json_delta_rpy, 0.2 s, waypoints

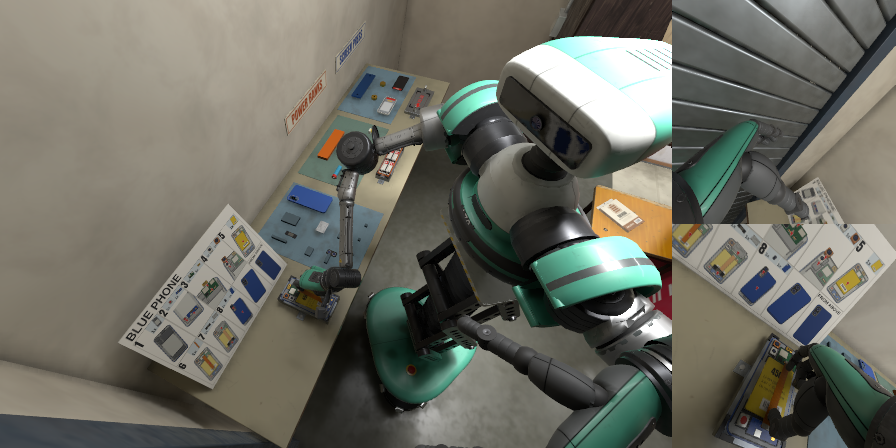R 456 -41 38, 0 1 -100, 80 -60 0, 41, tips 15 8 117, 15 85 118, 6 44 74, -10 40 66, -21 40 59. L 332 321 686, 73 -55 -40, -61 -79 -4, 96, tips 15 12 123, 21 -106 124, 4 -106 125, -13 -107 122, -28 -104 102. Base. Camera 431 342 1000, -8 -55 -83, -98 17 -2

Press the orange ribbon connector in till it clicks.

{"right": {"position": {"x": -0.7, "y": -0.4, "z": -4.1}, "rotation": {"roll": 0.0, "pitch": 0.0, "yaw": 1.5}, "grip": 0.42, "thumb": {"thumb_x": 0.8, "thumb_y": 0.0, "thumb_z": 0.1}, "index": {"index_x": 0.1, "index_y": 0.1, "index_z": 0.2}, "middle": {"middle_x": 0.0, "middle_y": 0.0, "middle_z": 0.1}, "ring": {"ring_x": -0.1, "ring_y": -0.6, "ring_z": -1.0}, "little": {"little_x": -0.3, "little_y": -0.1, "little_z": -0.3}}, "left": {"position": {"x": 0.8, "y": -0.2, "z": -0.2}, "thumb": {"thumb_x": -0.1, "thumb_y": 0.0, "thumb_z": 0.0}}, "base": {"forward": -0.1, "left": 0.1, "turn_left": 0.0}}
